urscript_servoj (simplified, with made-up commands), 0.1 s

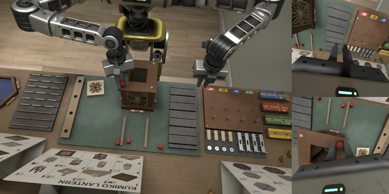R joints 104 26 -98 112 -93 76 62, 418 -30 1049, 25 11 -96, 41 -91 0, 22. L joints 120 61 -111 108 -75 90 -136, 410 286 1083, 1 0 -100, 1 100 0, 16. Torso joints 456. Base. Camera 823 78 1746, -45 -1 -89, -8 100 3
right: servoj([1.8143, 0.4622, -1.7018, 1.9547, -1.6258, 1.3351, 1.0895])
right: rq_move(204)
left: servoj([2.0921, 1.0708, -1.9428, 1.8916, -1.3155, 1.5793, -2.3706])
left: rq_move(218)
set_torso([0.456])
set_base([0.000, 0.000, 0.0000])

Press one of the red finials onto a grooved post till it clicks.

right: servoj([1.8157, 0.4591, -1.7003, 1.9525, -1.6189, 1.3403, 1.0883])
right: rq_move(254)
left: servoj([2.0947, 1.0713, -1.9415, 1.8921, -1.3137, 1.5820, -2.3701])
